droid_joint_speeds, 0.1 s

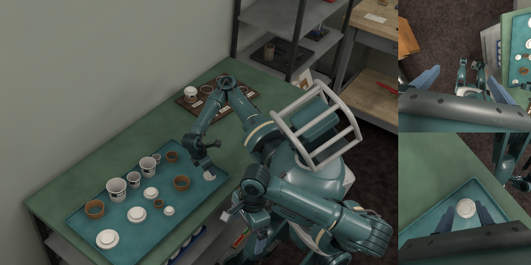R joints 62 98 -76 134 -82 97 38, 186 -375 53, -43 1 -90, 2 100 0, 49. L joints 156 31 -121 85 -37 105 -134, 377 176 428, 0 0 -100, 0 -100 0, 110. Torso joints 369. Base. Camera 820 736 1422, -34 -66 -67, -90 44 2

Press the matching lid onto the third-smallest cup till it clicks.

[0.00, 0.00, 0.00, 0.00, 0.00, 0.00, 0.00, 0.56, 0.00, 0.00, 0.00, 0.00, 0.00, 0.00, 0.00, 0.00, 0.000, 0.000, 0.000, 0.00]
